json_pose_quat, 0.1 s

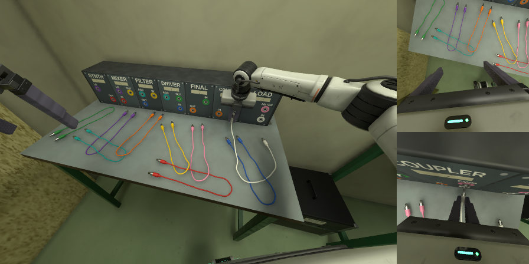R 632 -246 51, 27 -10 -96, -36 -93 -1, 13. L 431 330 260, 29 0 -96, 0 -100 0, 128. Base. Head -8 45. Camera 150 -11 470, 70 -9 -71, -13 -99 0
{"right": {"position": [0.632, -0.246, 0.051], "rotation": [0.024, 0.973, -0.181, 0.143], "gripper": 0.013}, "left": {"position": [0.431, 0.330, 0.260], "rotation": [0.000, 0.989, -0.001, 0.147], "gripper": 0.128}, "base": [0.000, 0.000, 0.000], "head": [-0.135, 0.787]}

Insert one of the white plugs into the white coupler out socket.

{"right": {"position": [0.648, -0.252, 0.050], "rotation": [0.023, 0.973, -0.177, 0.147], "gripper": 0.000}}
